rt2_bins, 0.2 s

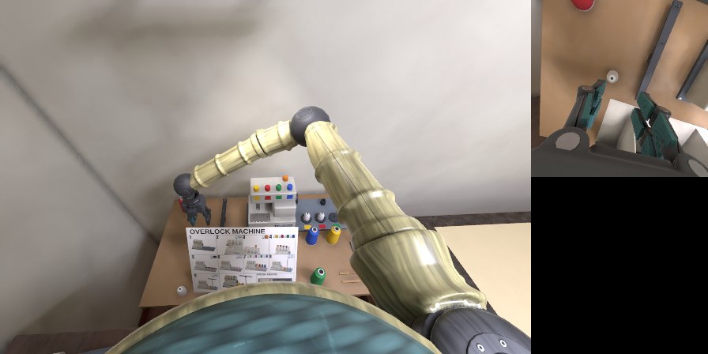R 666 157 154, 0 0 -100, -17 -99 1, 54. Base. Head -13 46. Camera 129 -18 926, 68 -16 -72, -22 -97 0

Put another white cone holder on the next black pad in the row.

0 134 140 97 128 128 128 132 128 128 128 128 128
